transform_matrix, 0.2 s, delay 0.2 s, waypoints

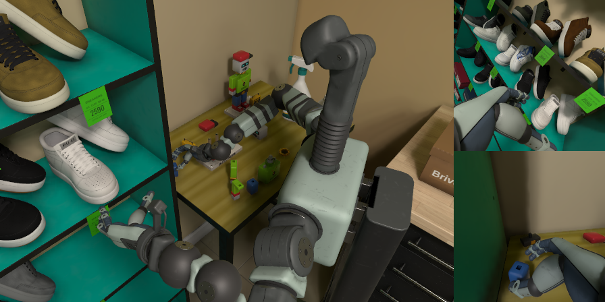R 579 -170 62, 57 52 -64, 67 -74 0, 51, tips 13 7 105, 20 72 106, 6 70 105, -8 34 55. L 375 304 436, 55 -82 -12, -77 -56 30, 81, tips 13 10 103, 18 -89 104, 3 -89 105, -11 -90 102. Base. Camera 8 647 986, 31 -68 -66, -91 -42 1
right matrix: 0.475 0.674 0.566 0.579 0.433 -0.739 0.516 -0.170 0.766 0.000 -0.643 0.062; gripper: 0.051; thumb: 0.013 0.007 0.105; index: 0.020 0.072 0.106; middle: 0.006 0.070 0.105; ring: -0.008 0.034 0.055
left matrix: 0.311 -0.772 0.554 0.375 0.076 -0.561 -0.824 0.304 0.947 0.299 -0.116 0.436; gripper: 0.081; thumb: 0.013 0.010 0.103; index: 0.018 -0.089 0.104; middle: 0.003 -0.089 0.105; ring: -0.011 -0.090 0.102
base: 0.000 0.000 0.000

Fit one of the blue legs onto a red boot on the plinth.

right matrix: 0.472 0.679 0.562 0.588 0.442 -0.734 0.516 -0.164 0.763 0.005 -0.646 0.040; gripper: 0.041; thumb: 0.013 0.009 0.105; index: 0.020 0.070 0.106; middle: 0.006 0.069 0.105
left matrix: 0.310 -0.772 0.554 0.375 0.075 -0.561 -0.824 0.305 0.948 0.297 -0.116 0.436
